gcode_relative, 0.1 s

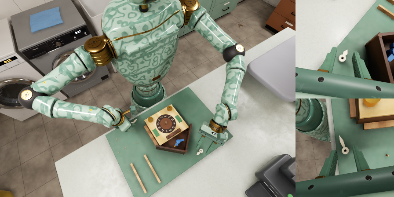R 317 -270 61, -3 34 -94, 99 12 1, 36. L 619 -43 60, 32 -63 -71, -89 -45 0, 36. Base. Camera 616 -284 808, -43 19 -88, 52 85 -7

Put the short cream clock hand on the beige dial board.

T2 G91 G1 X0.2 Y0.3 Z-6.0
